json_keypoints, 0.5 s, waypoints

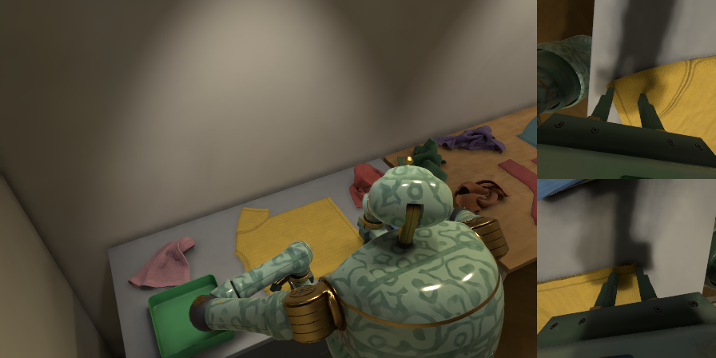R 406 -159 23, -1 0 -100, -100 -1 1, 32. L 328 156 24, 1 0 -100, 100 1 1, 42. Base. Camera -352 481 1152, 72 -27 -64, -39 -92 -6
{"right": {"points": [407.0, -159.5, 143.5, 432.1, -159.0, 23.3, 380.2, -159.7, 23.7]}, "left": {"points": [326.6, 156.4, 143.9, 358.6, 156.7, 24.2, 296.7, 156.0, 23.6]}, "base": [0.0, 0.0, 0.000]}

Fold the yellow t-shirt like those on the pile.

{"right": {"points": [406.7, -159.5, 134.5, 432.0, -159.0, 14.4, 380.1, -159.6, 14.7]}, "left": {"points": [325.8, 156.7, 134.7, 358.0, 157.1, 15.0, 296.0, 156.3, 14.4]}}
